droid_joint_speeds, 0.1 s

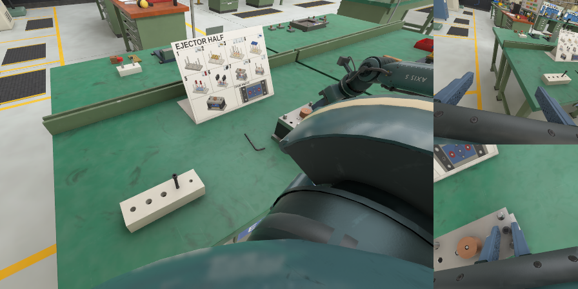R joints 82 122 -99 89 -78 43 -15, 236 -726 106, 49 -22 -84, -40 -92 0, 21. L joints -30 31 76 133 -66 83 -35, 278 390 265, 79 -53 -32, -56 -83 0, 110. Torso joints 388. Base. Head -46 45. Camera 86 -58 498, 49 -50 -71, -72 -70 0

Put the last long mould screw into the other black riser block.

[-0.12, 0.08, 0.35, 0.07, 0.01, 0.25, 0.05, 0.81, 0.00, 0.00, 0.00, -0.01, 0.00, 0.00, -0.01, 0.00, 0.000, 0.000, 0.000, 0.00, 0.00, 0.00]
